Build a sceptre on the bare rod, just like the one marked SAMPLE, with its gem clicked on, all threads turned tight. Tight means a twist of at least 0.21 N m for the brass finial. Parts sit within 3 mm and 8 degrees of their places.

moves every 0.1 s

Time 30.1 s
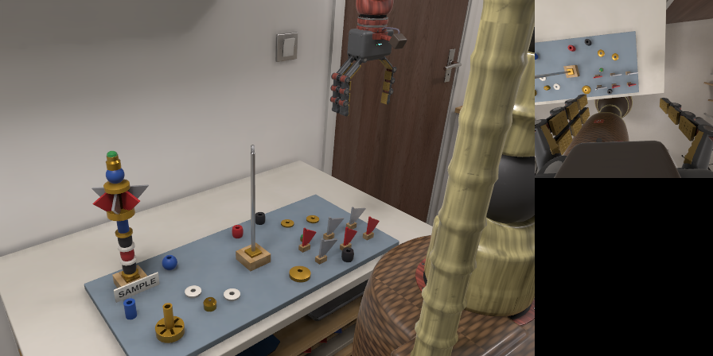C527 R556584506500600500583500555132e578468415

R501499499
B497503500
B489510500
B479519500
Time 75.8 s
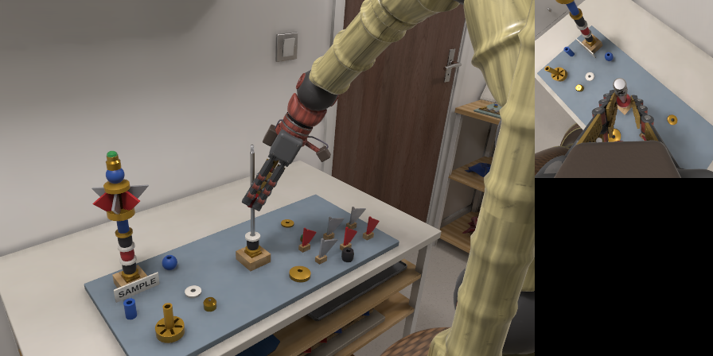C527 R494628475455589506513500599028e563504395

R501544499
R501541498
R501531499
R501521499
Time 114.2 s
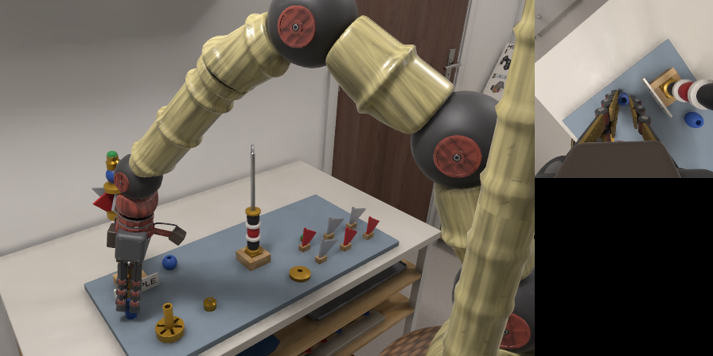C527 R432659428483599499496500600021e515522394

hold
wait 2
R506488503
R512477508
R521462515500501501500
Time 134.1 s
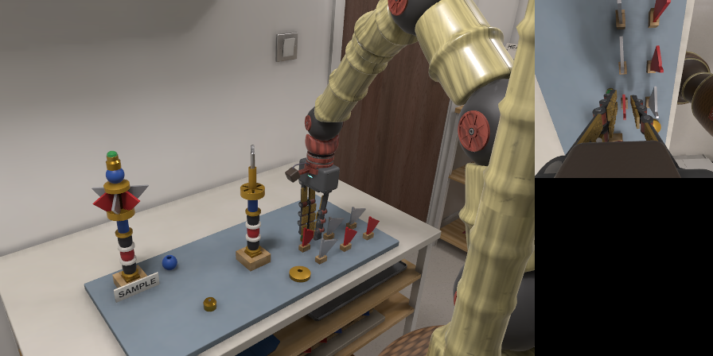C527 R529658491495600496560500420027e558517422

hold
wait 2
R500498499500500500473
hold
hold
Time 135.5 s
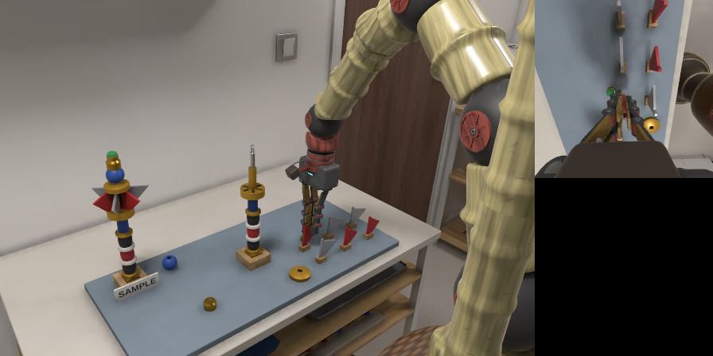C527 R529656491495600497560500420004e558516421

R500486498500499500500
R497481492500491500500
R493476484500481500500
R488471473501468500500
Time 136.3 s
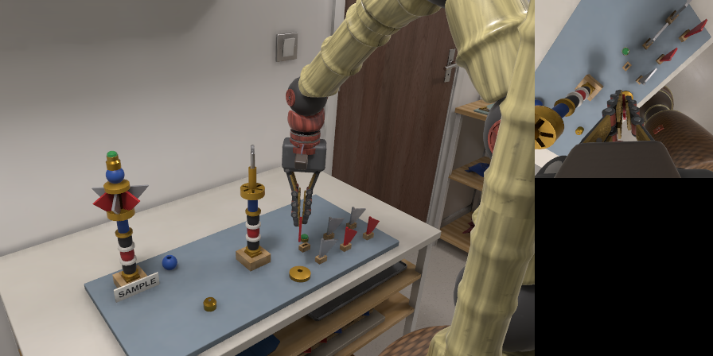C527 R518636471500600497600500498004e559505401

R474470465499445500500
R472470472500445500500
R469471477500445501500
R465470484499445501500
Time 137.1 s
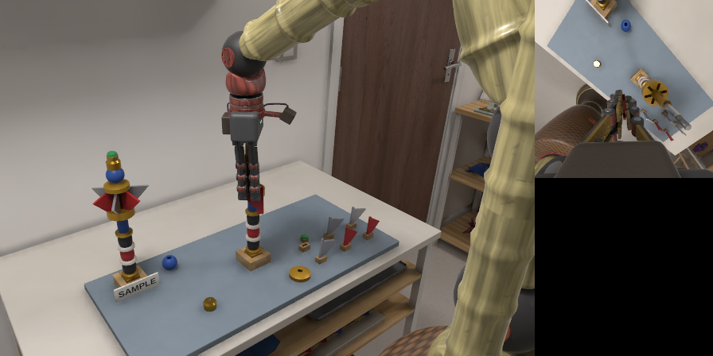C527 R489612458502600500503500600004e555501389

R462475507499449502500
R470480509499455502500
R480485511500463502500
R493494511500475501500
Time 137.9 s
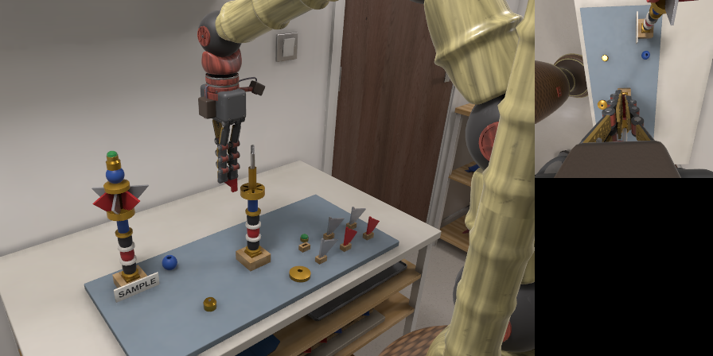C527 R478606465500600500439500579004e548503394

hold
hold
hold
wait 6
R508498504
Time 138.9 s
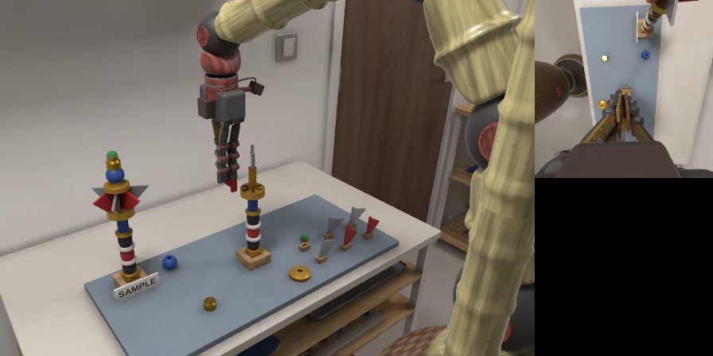C527 R478606465500600500439500579004e548503394

R513499508500501500500
R516499511500502500500
R515500510
R511501507501501499500
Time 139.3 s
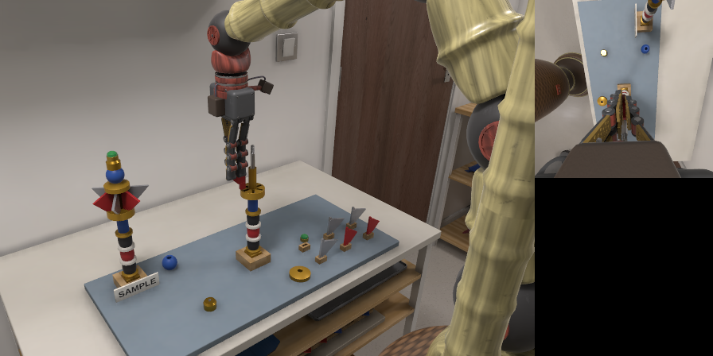C527 R483606468500600500441500580004e550503395

R507501503
R503501501
R502501500
R502502500
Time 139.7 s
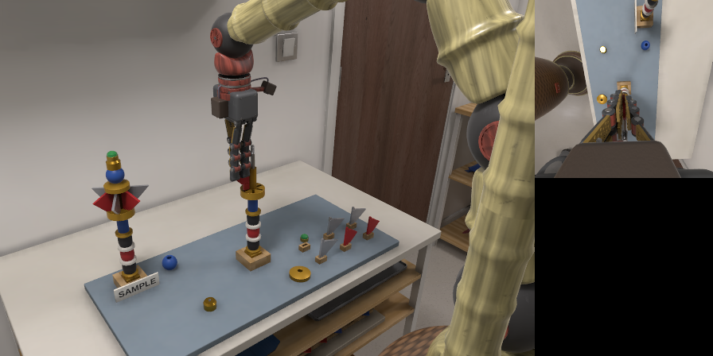C527 R485607469501600501441500581004e550503395

R502502500
R502501499
hold
hold
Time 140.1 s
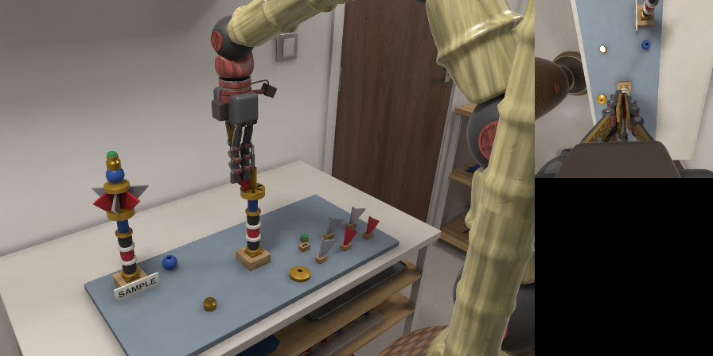C527 R485608469501600500441500581004e550503395

R501498500
hold
hold
R502498500
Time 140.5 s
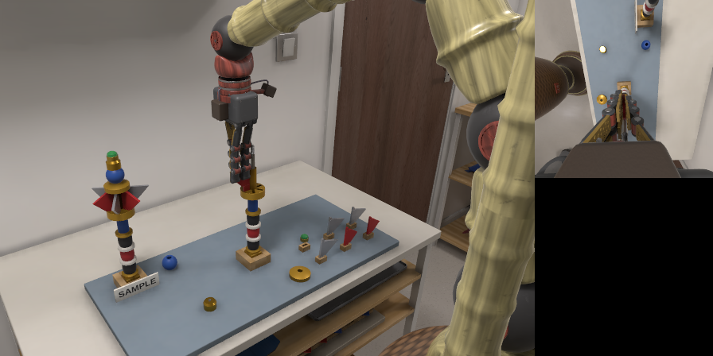C527 R485608469501600500441500581004e550503396

R503498500
hold
hold
hold
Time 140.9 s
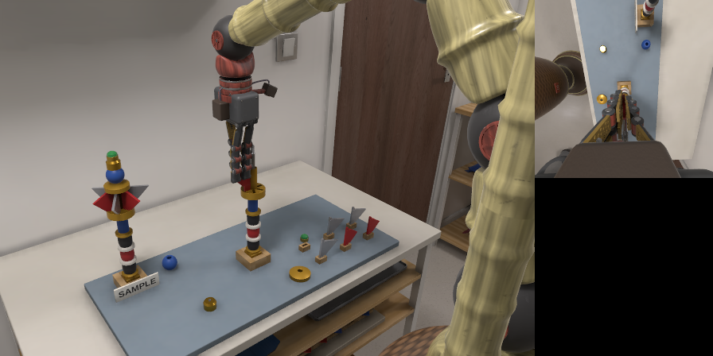C527 R485608469501600501441500581004e550503396

R501502500
R501505500
R502507500
R502505500
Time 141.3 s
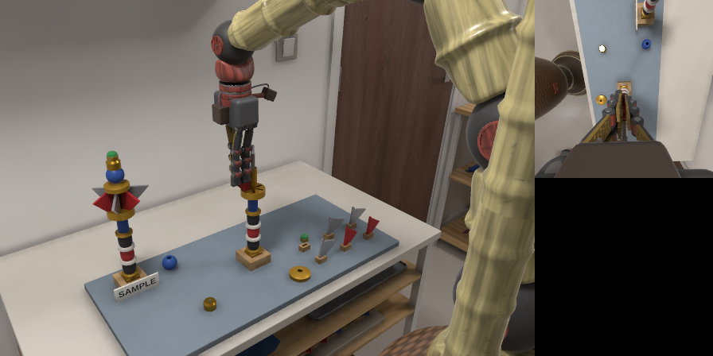C527 R485611470501600500441500581004e549504396

R502502499
hold
hold
hold
R501498500500500500510
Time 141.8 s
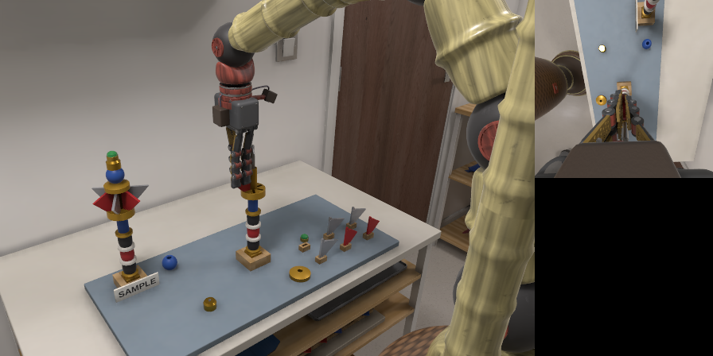C527 R485611469501600501441500581004e549504396

R501498500500500500506
hold
hold
hold
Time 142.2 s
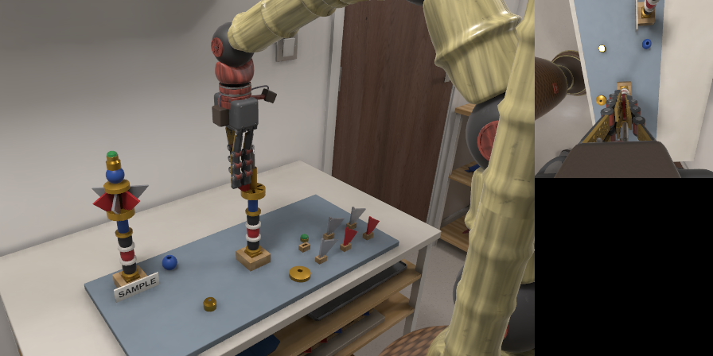C527 R485611470501600501441500581011e549504396

hold
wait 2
R503488499500502501504
R506477497500506501500
R513473494500516500500
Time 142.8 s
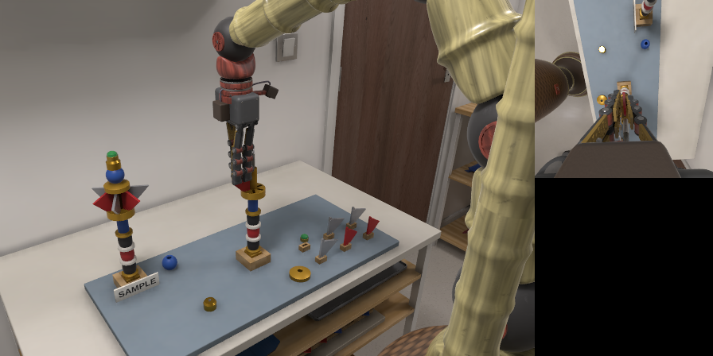C527 R486607469500600501444500583012e551503395

R520480489500526499500
R525492487500534499500
R528503485500538500500
R529512485500540500500
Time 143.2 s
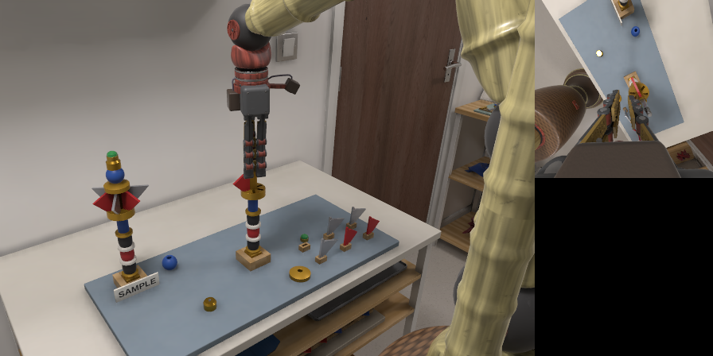C527 R495604464501600501485500599016e558499388

R529516485499540499500
R528518486499540499500
R528519488499540499500
R528519492500540499500
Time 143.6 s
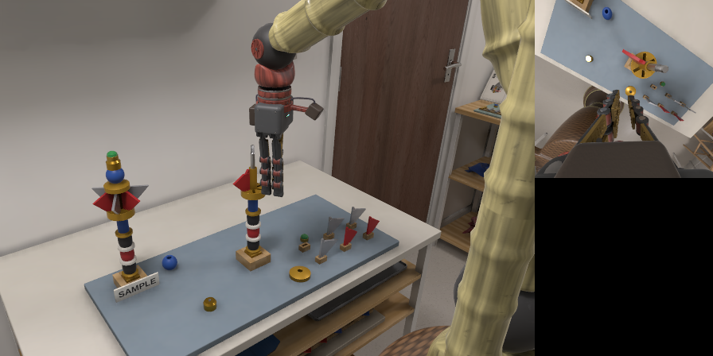C527 R506611459502600499541500591016e562498384

R527519496500540499500
R526520499499540499500
R525520503499540500500
R525520506500540500500
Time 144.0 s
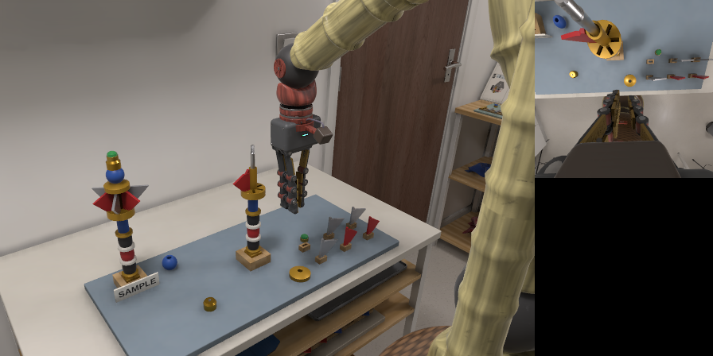C527 R516620458501600497584500555016e565499385

R525520509500540499500
R523519514500540499500
R523520517499540500500
R522520520500540500500
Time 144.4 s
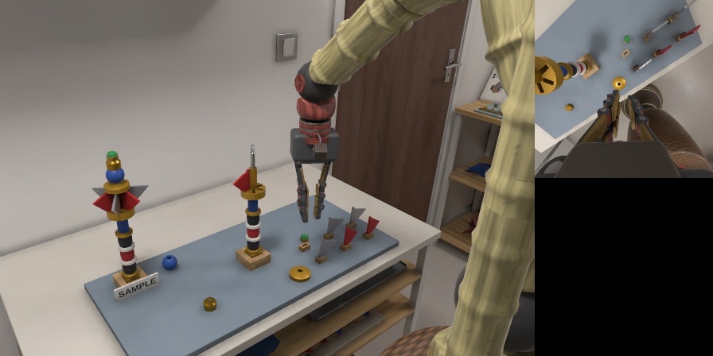C527 R525629464500600495600500501016e565501390

R522521522500540500500
R521521524500540500500
R521522523500540500500
R519523521500536500500
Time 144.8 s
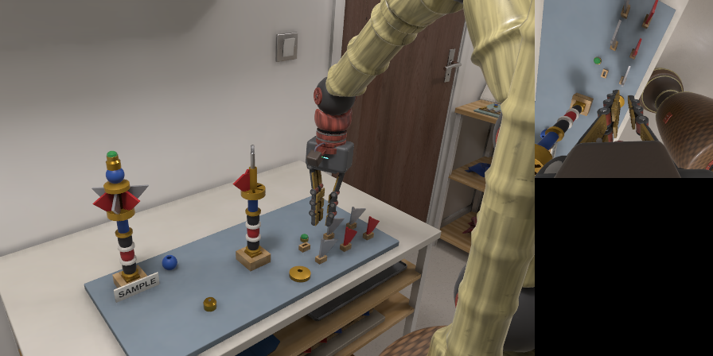C527 R534638473497600495584500446016e565505400

R516522518501531500500
R511520512501522500500
R507515506501513500500
R503508502
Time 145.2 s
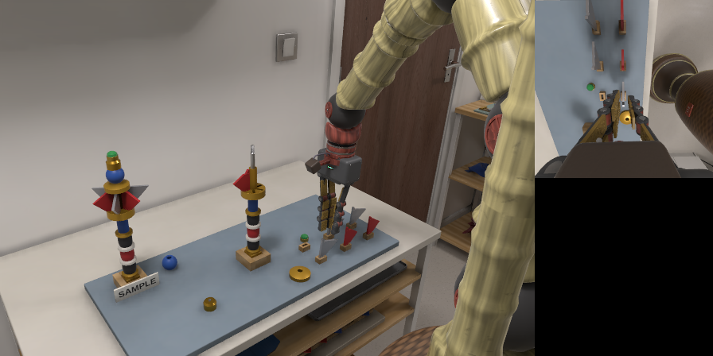C527 R538647479495600496562500421016e565508408

hold
hold
hold
R500499499
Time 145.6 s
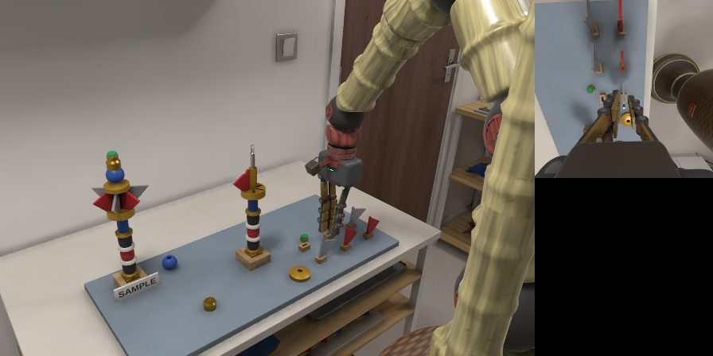C527 R539648480495600497561500421016e565509408

hold
R499499498
hold
hold
R501499499500501500500
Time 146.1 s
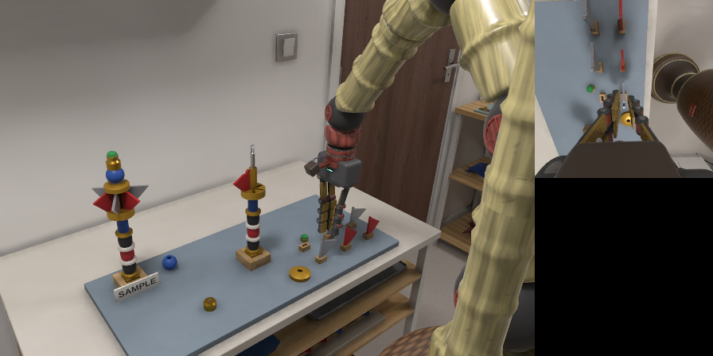C527 R538648479496600497561500421016e565509408

hold
hold
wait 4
R500504500
R500511500499500501500
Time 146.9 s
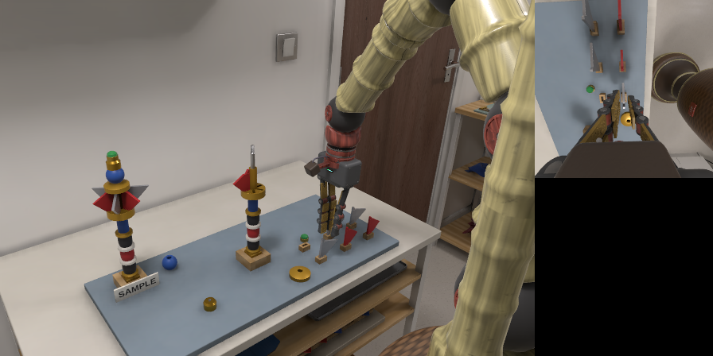C527 R538649479496600497560500420016e565509408

R500517500499500502500
R501518500499500502500
R501515499
R501510499
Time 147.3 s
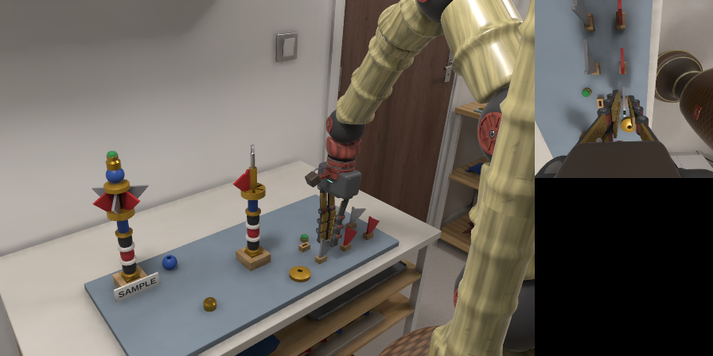C527 R538656480494600495560500420016e564512413

R500504499
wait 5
R501498499
hold
hold
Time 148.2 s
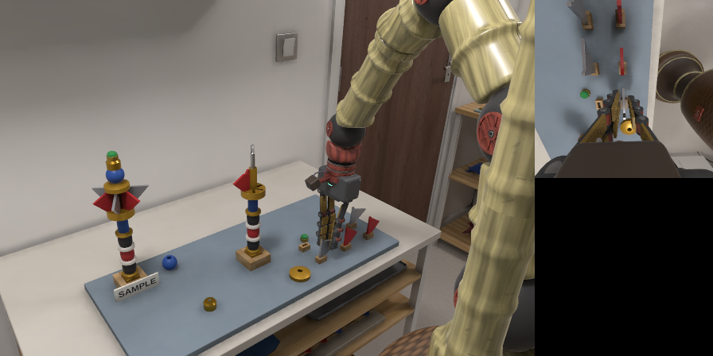C527 R538658479493600495560500420016e564513414

hold
R500499500500500500484
hold
hold
hold
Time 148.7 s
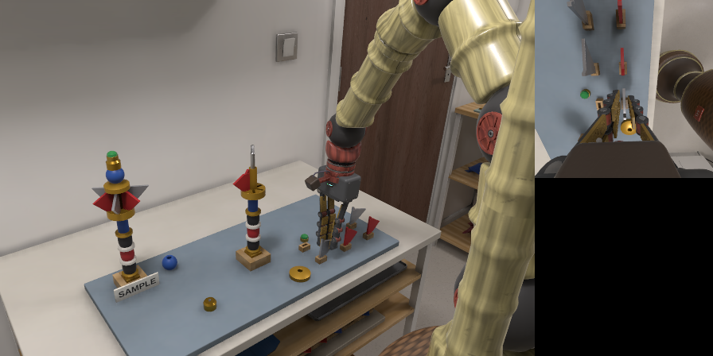C527 R538658480493600495560500420014e564513414

hold
hold
hold
hold
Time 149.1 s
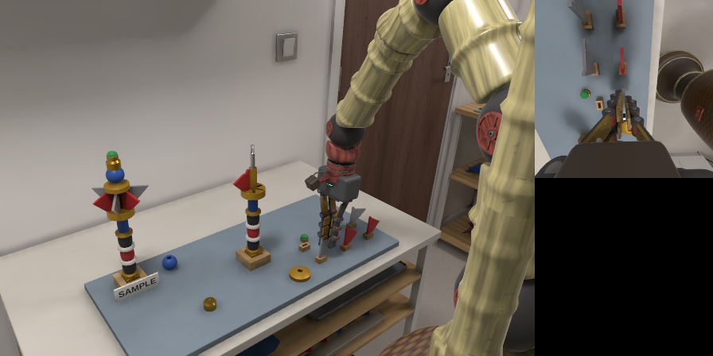C527 R538658480493600495560500420004e564513414

R501495499
R501491499
R500487499
R499486499500498500500
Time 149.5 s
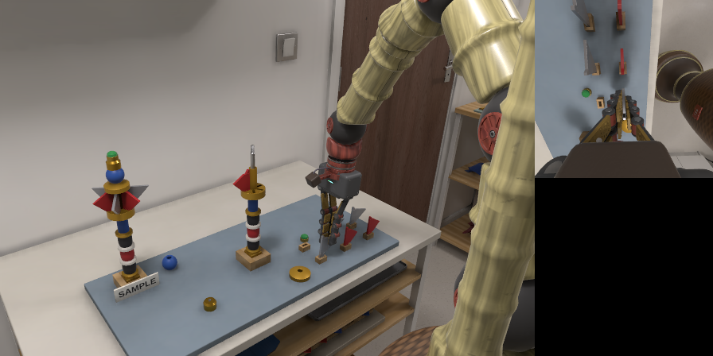C527 R538655480493600495560500420004e564512413

R496483497500488500500
R491479495500475499500
R486476492501461499500
R482475490501451499500
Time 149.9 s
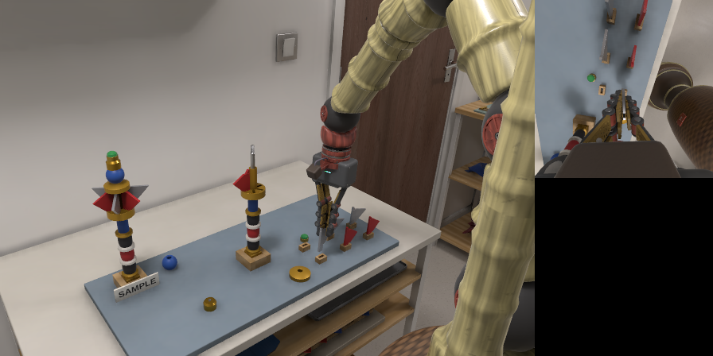C527 R535647478496600494583500444004e563509408

R481475489500446500500
R480475489500445500500
R481477489500445500500
R481478489501445500500
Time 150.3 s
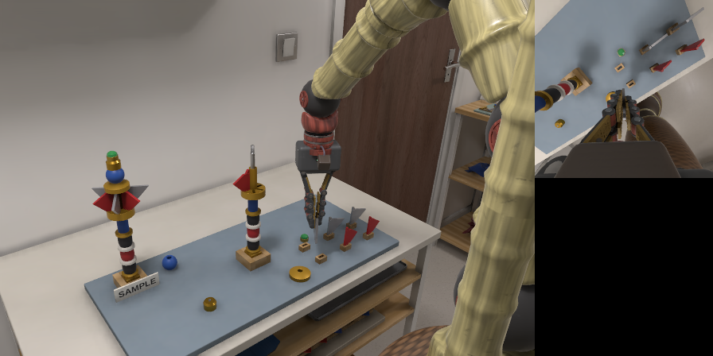C527 R527638474501600494598500518004e561506402

R481478489501445501500
R481477489500445501500
R481478489500445501500
R481478490500445501500
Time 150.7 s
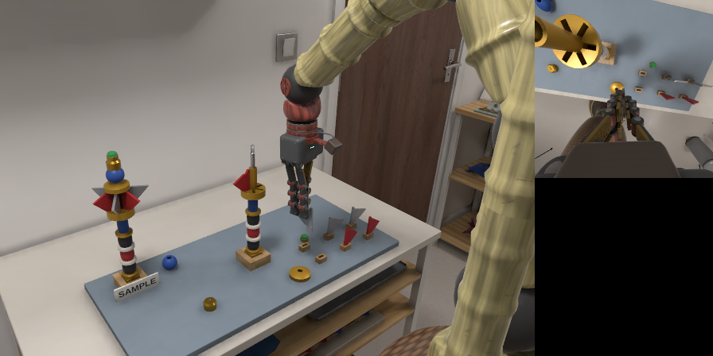C527 R519629469504600498557500582004e560503395

R481478490500445501500
R481479489500445501500
R481479489499445502500
R481478490499444502500
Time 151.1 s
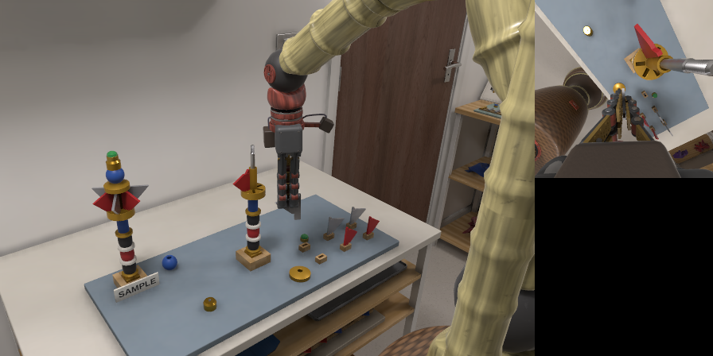C527 R510621465503600501483500598004e560501390

R481478490499444502500
R481479490499445501500
R481479490499445501500
R481479491499446501500
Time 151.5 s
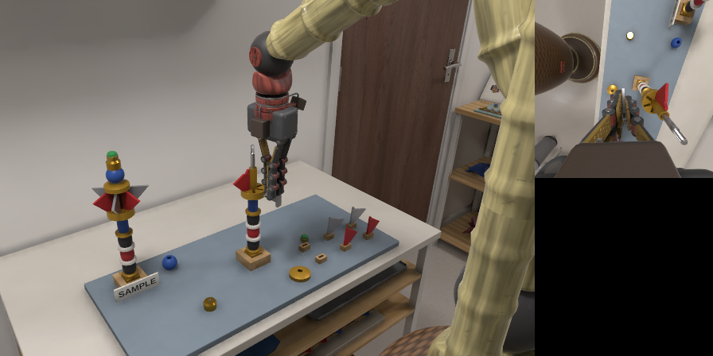C527 R502613461501600501418500557004e560499386

R483481492499450501500
R486484493498457500500
R490488495499467500500
R493492497499477501500
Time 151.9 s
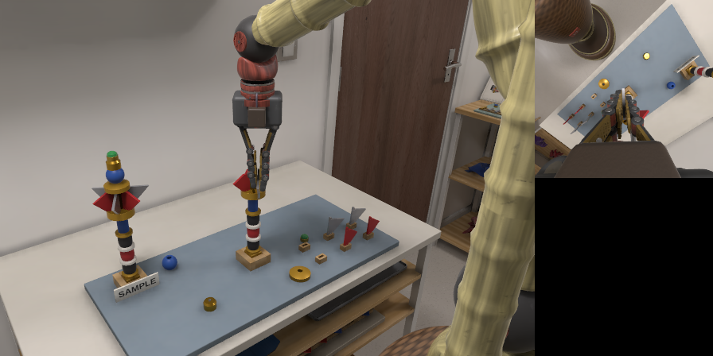C527 R495607458501600500400501499004e559499385

R497494499500488501500
hold
hold
hold
hold
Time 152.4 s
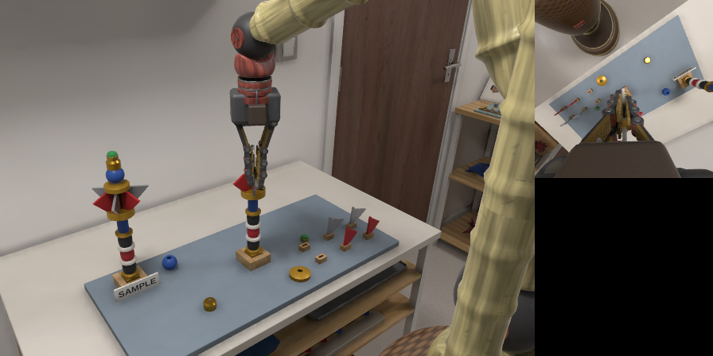C527 R494605458500600500401500489004e559499385

hold
R502499500
R503499500
hold
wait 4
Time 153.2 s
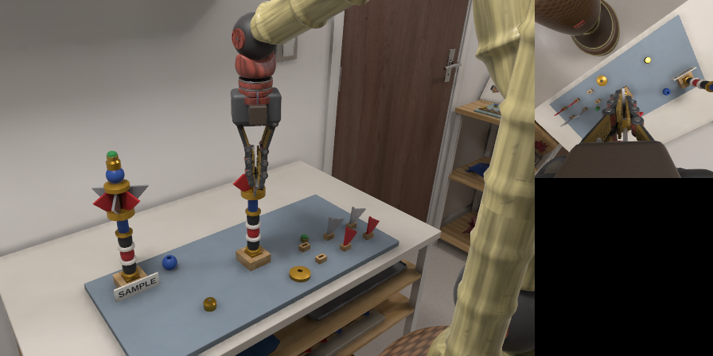C527 R495606458500600500401500489004e559499385

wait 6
R501498506
R501499513
R500500517
R500501516
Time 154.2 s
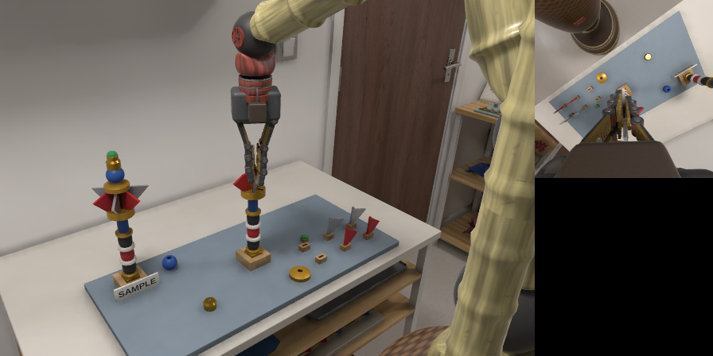C527 R494606462500600499401500489004e558500388

R501500512
R502501506
hold
R501501500
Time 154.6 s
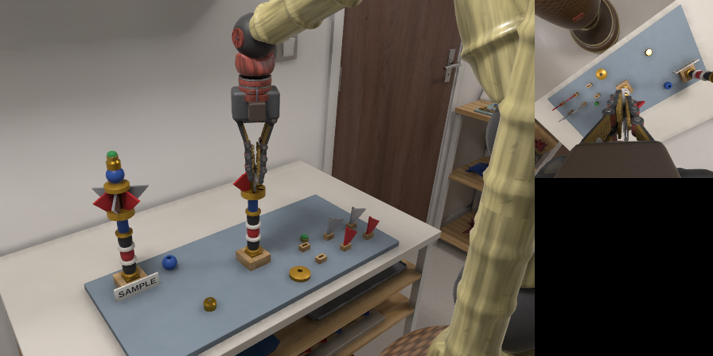C527 R494607466500600500401500489004e557501390

R501502500
R501503500
hold
hold
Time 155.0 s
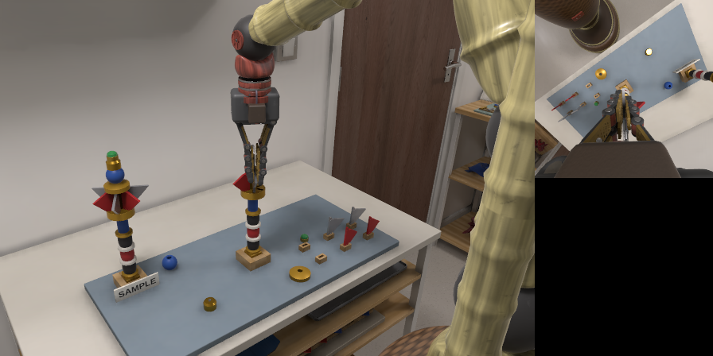C527 R494608466500600500401500489004e556501390

hold
R501498499
R501497499
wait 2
R502499499
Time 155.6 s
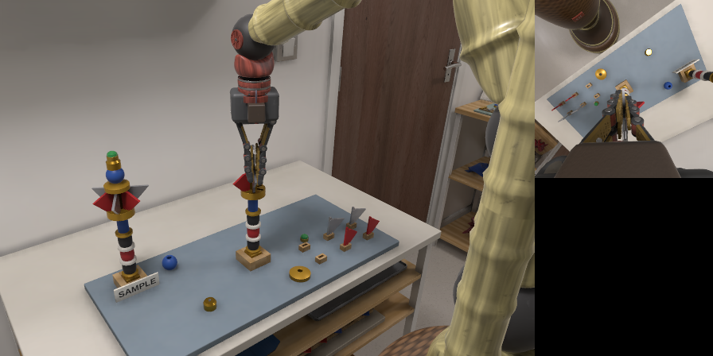C527 R494607466500600500401500489004e556501390

R502501500
R502501500
hold
hold
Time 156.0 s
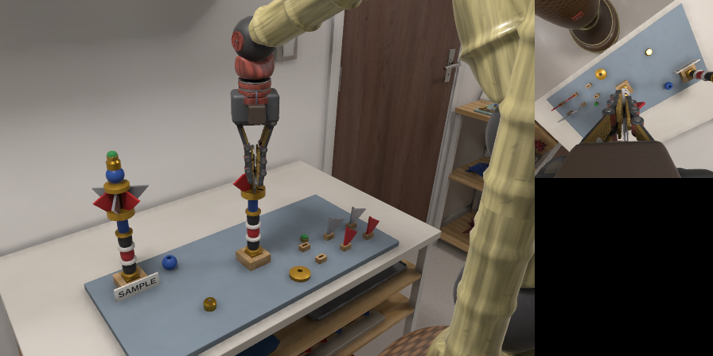C527 R494608466500600500401500489004e556501391

R502502499
R502505499
R502507500
R501505500
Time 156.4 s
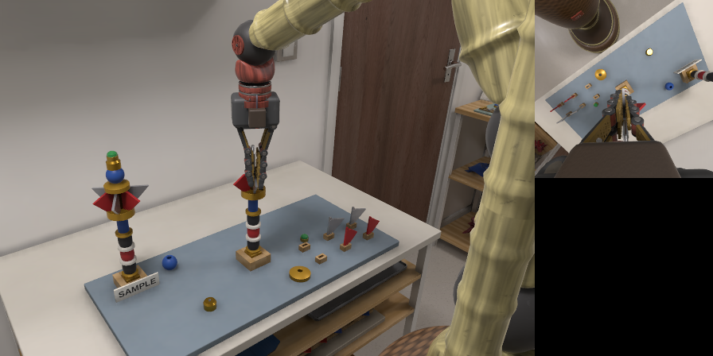C527 R494610466500600500401500489004e556501391

hold
hold
hold
R502499500
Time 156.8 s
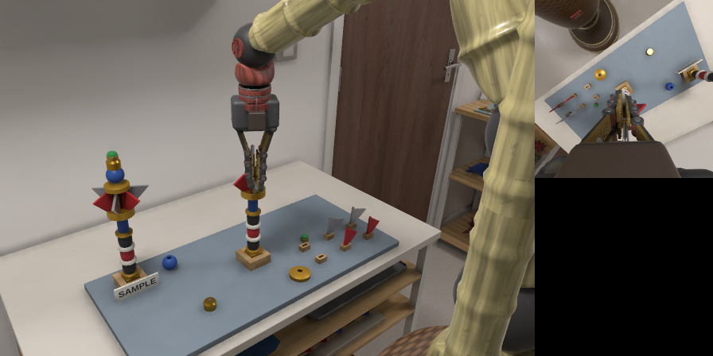C527 R494611466500600500401500489004e556501391

hold
hold
hold
R502499500500500500510
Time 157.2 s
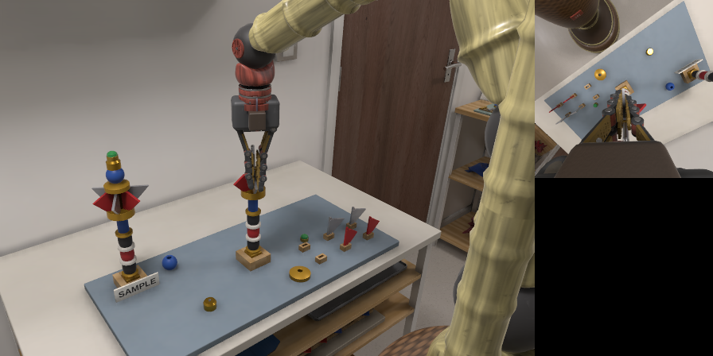C527 R494611466500600500401500489004e556501391

R502499500500500500506
hold
hold
hold
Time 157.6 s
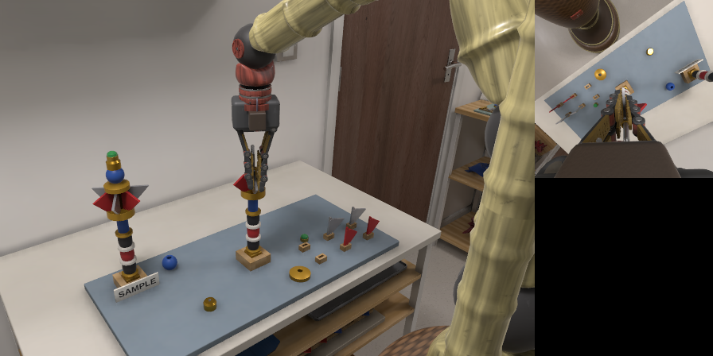C527 R494611466500600500401500489011e556501392

hold
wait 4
R501497499
hold
hold
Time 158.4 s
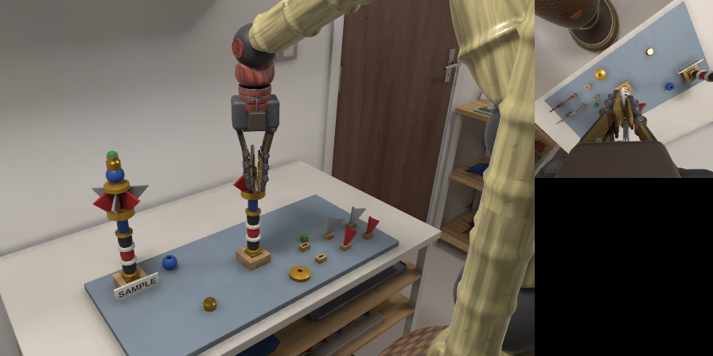C527 R494611466500600500401500489012e556501391

hold
R502487500500502500504
R504475501500506500500
R510468504501517501500
